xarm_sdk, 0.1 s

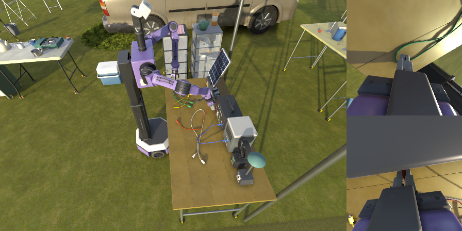R 571 -295 52, 39 -3 -92, -7 -100 1, 12. L 283 141 19, -17 -37 -91, -50 -76 41, 2. Base. Camera 119 -1277 1154, 6 66 -75, 99 -15 -4
right.set_servo_cartesian([571.0, -294.6, 52.0, 179.6, -22.9, -3.8])
right.set_gripper_position(106)
left.set_servo_cartesian([283.2, 141.3, 19.3, 156.1, -3.1, -32.0])
left.set_gripper_position(14)
base.move(0.0, 0.0, 0.0)

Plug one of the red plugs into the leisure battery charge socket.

right.set_servo_cartesian([597.8, -296.8, 51.6, 180.1, -22.8, -4.0])
right.set_gripper_position(0)
left.set_servo_cartesian([283.9, 140.9, 18.7, 156.1, -3.1, -32.0])
left.set_gripper_position(52)
base.move(0.2, 0.0, 0.0)
